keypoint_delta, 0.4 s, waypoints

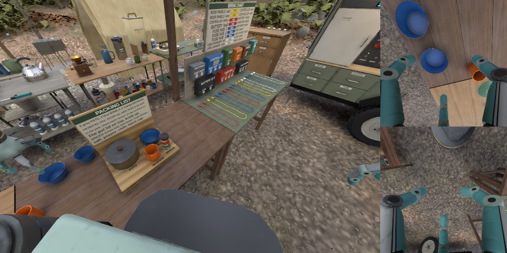R 466 327 111, 0 100 0, -13 0 99, 77, tips 0 -47 147, 41 24 146, -40 23 146. L -666 496 269, 2 100 -1, 85 -2 -53, 122, tips 0 69 147, 59 -34 146, -60 -34 147. Base. Head 13 45. Camera 674, 0 71 70, 100 0 0

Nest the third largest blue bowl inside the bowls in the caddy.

R500500500500501496499501505t500500500i501500500m500500500 L461573520514501523481497479t500500500i501500500m500500500 B500500500 E499500
